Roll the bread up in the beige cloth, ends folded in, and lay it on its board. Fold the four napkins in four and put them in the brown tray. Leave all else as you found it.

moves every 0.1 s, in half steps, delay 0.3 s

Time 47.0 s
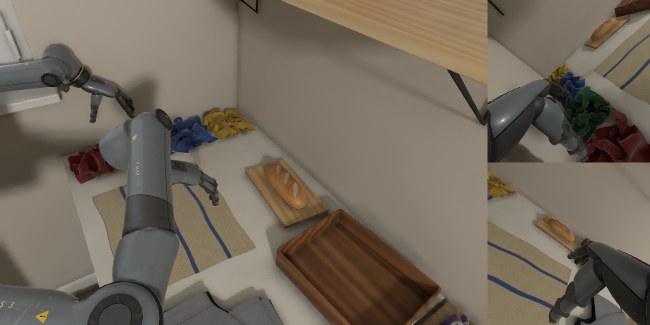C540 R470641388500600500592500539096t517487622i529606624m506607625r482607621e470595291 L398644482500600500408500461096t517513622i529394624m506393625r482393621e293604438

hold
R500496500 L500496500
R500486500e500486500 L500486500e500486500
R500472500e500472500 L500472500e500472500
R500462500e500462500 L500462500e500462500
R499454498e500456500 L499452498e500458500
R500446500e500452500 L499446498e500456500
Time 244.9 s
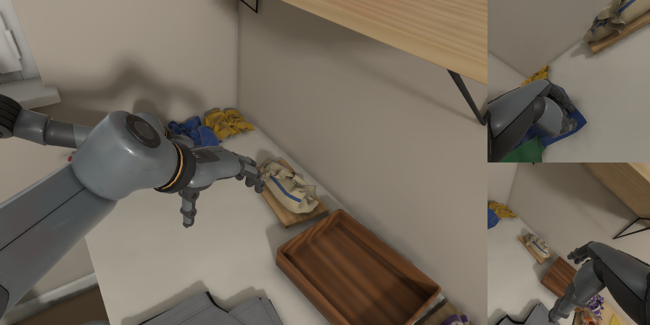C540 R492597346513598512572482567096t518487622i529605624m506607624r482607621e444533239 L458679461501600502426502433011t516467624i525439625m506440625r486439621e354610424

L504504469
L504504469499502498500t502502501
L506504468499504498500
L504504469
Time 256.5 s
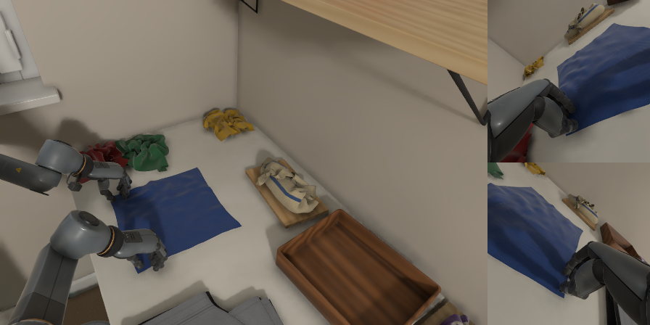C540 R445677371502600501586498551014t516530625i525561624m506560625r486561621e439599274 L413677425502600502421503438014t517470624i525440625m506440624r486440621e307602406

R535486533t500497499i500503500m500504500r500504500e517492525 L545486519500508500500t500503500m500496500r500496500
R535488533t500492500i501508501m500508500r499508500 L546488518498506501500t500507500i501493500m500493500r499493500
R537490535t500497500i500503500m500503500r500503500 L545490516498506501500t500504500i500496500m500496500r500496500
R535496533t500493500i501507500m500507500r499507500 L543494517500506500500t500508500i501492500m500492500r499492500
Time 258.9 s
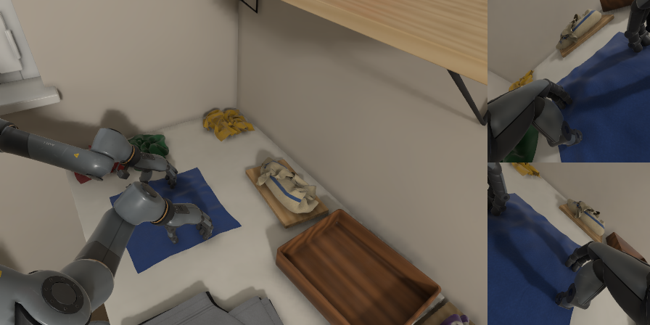C540 R467679393501600501586499552056t516511624i527582625m506583625r484583621e444597295 L441679436501600501414501448056t516489623i527417625m506417624r484417621e333609420

hold
Rt501503500i500499500m500499500r500495500 Lt501496500i500501500r500505500
Rt501509500i500495500m500497500r501494500 L498508501500500500500t501490500i500504500m500502500r501506500
Rt501515498i499492499m500496499 Lt501484499i499508500m500504500
Rt501517498i499491499m500495499r500497499 Lt501482498i499509499
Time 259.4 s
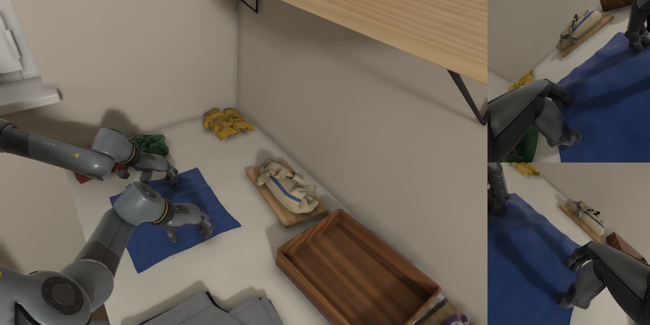C540 R467679393500600501586499552055t516511623i527582625m506583625r484583621e444597295 L441679436501600501414501448056t516490623i527417625m506417624r484417621e333609420

Rt501515498i499492499m500494499r500496499 Lt501484498i499508499m500505499r500503500
R503508500t501510499i499493500m500494500r500495500 L501506502t501488498i499508499m500507499r500505500
R500508500502500499500t501508499i499493499m500494500r501494500 L497506500500500500500t501492499i499507500m500507500r501506500
R498508497t500504499m500495500r501494500 Li500506499m500505500r501506500
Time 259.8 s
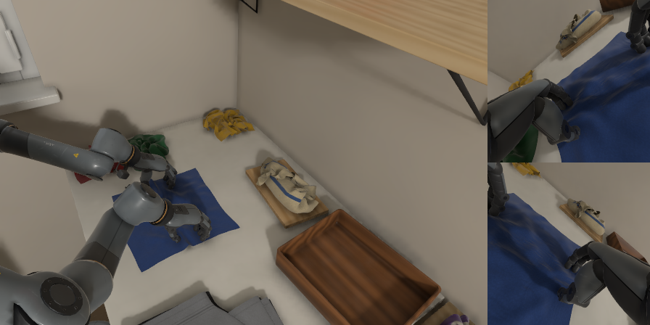C540 R467679393500600501586499552038t517523622i526575624m506579624r485577621e444597295 L441679436501600501414501449040t517478623i526424624m506421624r485423621e333609420

Rt500504500i500495500m500495500r500495500 L497508500500500500500t500496499i500505499m500505500r500505500
Rt500500501r500496500 Lt500499500i500503500r500505500
R500508497t500503500i500496500m500496500r500496500 Lt500497500i500503500m500503500
R500510497m500496500r500496500 L498508501i500503500m500502500r500503500
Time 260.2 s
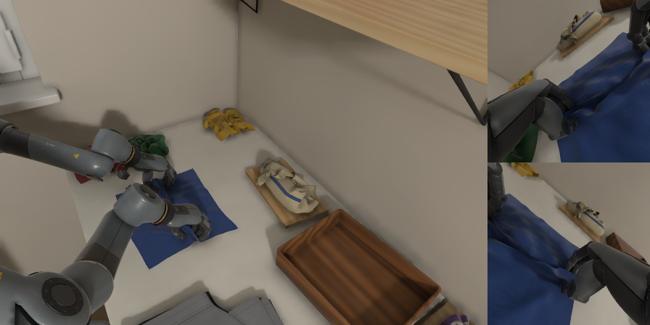C540 R467679393501600502586498552020t518534621i525567623m506572623r485570621e444598295 L441679436502600501414502449020t518466621i525432624m506428624r485429621e333609420

Rt500505499i500495499m500496500r500496500 Lt500495499i500504500m500503500r500503500
R500508497m500497500 L496510501t500495499i500504500m500504500r500503500
R499508498499500498500t500505499i500496499m500497500r500498500 L496510501500500500500t500495499i500504500r500503500
Rt500504499i500497500m500497500r500498500 Lt500496499i500504499m500503500r500503500
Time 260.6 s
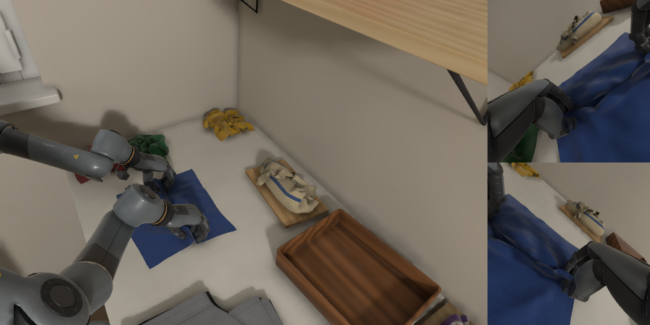C540 R467679393501600502586498552013t518536621i525564623m506567623r486565621e444598295 L441680436502600501414503449013t518463621i525436623m506432623r486434621e333609420

Rt500504499i500497500r500498500 Lt500497499m500503500r500503500
R500508497i500497500m500498500r500497500 Lt500497499i500503499m500503500
Rt500503499m500498500 Li500502500r500502500
Ri500497499m500498500r500498500 L497508500501500502500
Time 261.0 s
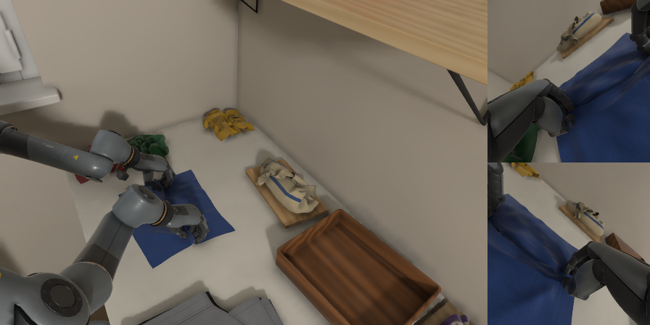C540 R467680393503600502586497552003t518541620i525559622m506563623r486562621e443598295 L441680436503600501414504449003t518458620i525441623m506436623r486438621e332609419

Rt501504499m500498500 L497510500i500503500
R500510497500500500500r500499500 Lt500496499m500501500r500501500
Ri500497500r500499500 Lr500501500
R499508498t500504499m500498500r500499500 Lm500502500
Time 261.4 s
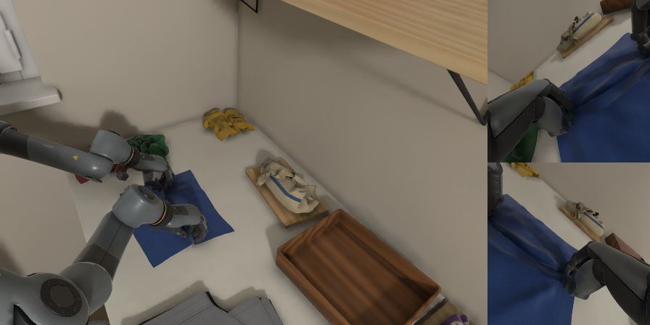C540 R467680393503600502586497552001t518542620i525558623m506561623r486559621e443598295 L441680436503600502414504449000t518457620i525442622m506439623r486440621e332609419

Rt500505499i500496499r500499500 L497510500i500504499r500501500
R500510497m500498500r500499500 Lt501496499r500501500
Rt501506498i500496499r500499500 Lr500501500
Ri500495499m500498500r500499500 Lt501495499r500501500
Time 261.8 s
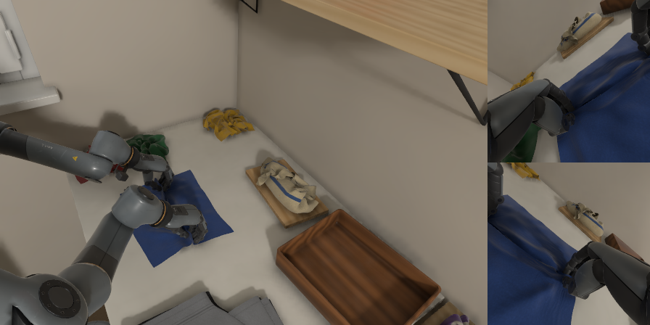C540 R467679393503600503585496552000t518542620i524557623m506559623r486558621e443598295 L441680436504600502414504449000t518457620i525442623m506440623r486442621e332610419

R500508497r500499500 Lm500502500
Lr500501500
Rt501506498m500498499r500499500 Lt501495498i500505499
Lt501494498m500502500r500501500
hold
Ri500494499m500498500 Lr500501500
Li500505499m500502500
Rt501507498r500499500 L497510500498500501500
Rt501509497i499493497m500497499 Lt501492497i499506498m500503499
R500496497t501512496i499491497m500496499r500499500 L497496500t501488495i499508497m500504498r500501500
R500476497t501512495r500499500 L498478501
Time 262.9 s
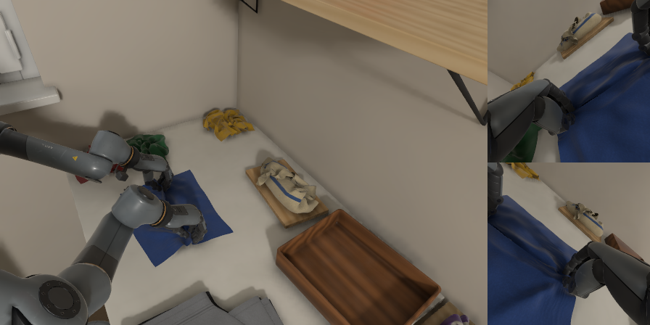C540 R467679393503600503585496552000t518542621i524557624m506558624r487555621e443598295 L441680436504600502414504449000t518457621i524443623m506441624r487444621e332610419

R503460500t501512495r500499500 L501460502
R501454502t502513495i499490496m500496499r500498500 L501454502m500503499
R501454502 L501454502i499509497
R501456502i499489496e516482495 L501456502
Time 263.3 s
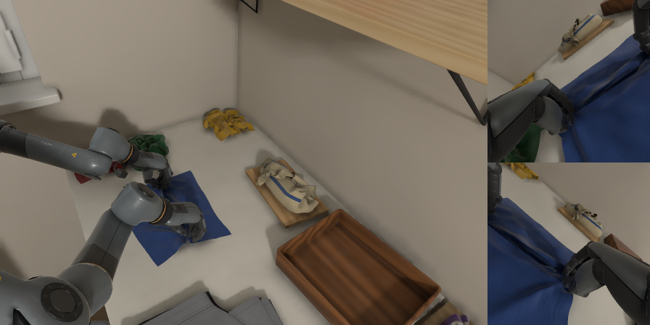C540 R467676393503600502586497552000t517543621i524557624m506556623r487554621e444598293 L441676436503600502414504449000t517457621i524443624m506443623r487445621e331609420

R504456502t502513495m500496498r500499500 L502456503t502488495
R504456502 L502458503
R504458502 L504458502m500503499
R506458501t502514494 L506458501r500501500
